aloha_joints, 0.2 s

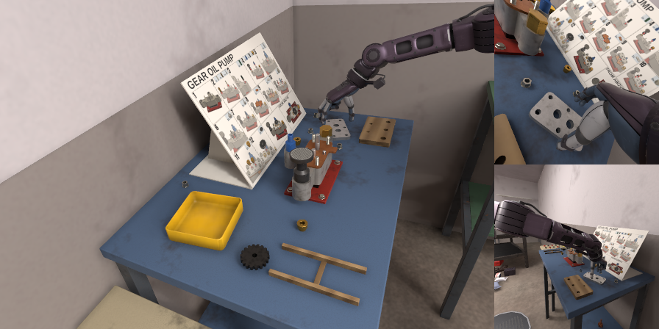R joints 73 72 -92 62 117 -40 -38, 516 -487 37, 0 0 -100, 97 24 0, 69, tips 13 -2 105, 20 80 106, 5 80 106, -8 34 55, -18 33 49. Torso joints 683. Base. Camera 493 432 518, 27 -77 -57, -96 -27 -10
[1.270, 1.261, -1.599, 1.088, 2.034, -0.690, -0.659, 0.86, 0.013, -0.002, 0.105, 0.020, 0.080, 0.106, 0.005, 0.080, 0.106, -0.008, 0.034, 0.055, -0.018, 0.033, 0.049, 0.683, 0.000, 0.000, 0.000]

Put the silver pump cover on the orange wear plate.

[1.233, 1.242, -1.588, 1.060, 2.065, -0.673, -0.699, 0.87, 0.013, -0.002, 0.105, 0.020, 0.080, 0.106, 0.005, 0.081, 0.106, -0.008, 0.034, 0.056, -0.018, 0.033, 0.049, 0.683, 0.000, 0.000, 0.000]
